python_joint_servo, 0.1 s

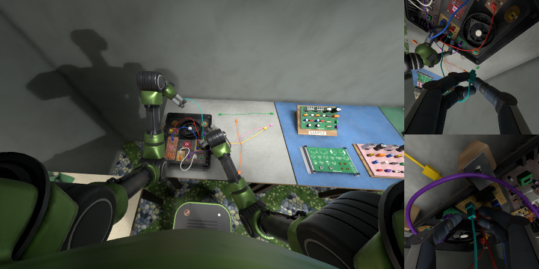R joints -29 1 108 -20 -70 -109, 517 24 50, 18 44 -88, -85 52 9, 29, tips 0 -27 145, 12 20 143, -12 19 145. L joints 0 24 116 4 -97 -133, 617 137 268, 17 -52 -84, 85 51 -15, 0, tips 0 10 147, 12 -11 144, -12 1 138. Torso joints 611. Base. Camera 102 4 802, 52 3 -85, 6 -100 0
right.servo_j([-0.501, 0.022, 1.877, -0.350, -1.229, -1.896])
right.gripper.move(0.029)
right.move_thumb(0.000, -0.027, 0.145)
right.move_index(0.012, 0.020, 0.143)
right.move_middle(-0.012, 0.019, 0.145)
left.servo_j([-0.007, 0.424, 2.023, 0.069, -1.701, -2.316])
left.gripper.move(0.000)
left.move_thumb(0.000, 0.010, 0.147)
left.move_index(0.012, -0.011, 0.144)
left.move_middle(-0.012, 0.001, 0.138)
torso.move(0.611)
base.move(0.000, 0.000, 0.000)

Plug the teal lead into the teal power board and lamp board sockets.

right.servo_j([-0.503, 0.023, 1.875, -0.350, -1.228, -1.894])
right.gripper.move(0.032)
right.move_thumb(0.000, -0.022, 0.146)
right.move_index(0.012, 0.016, 0.145)
right.move_middle(-0.012, 0.041, 0.147)
left.move_thumb(0.000, -0.011, 0.137)
left.move_index(0.012, 0.013, 0.131)
left.move_middle(-0.012, 0.005, 0.136)
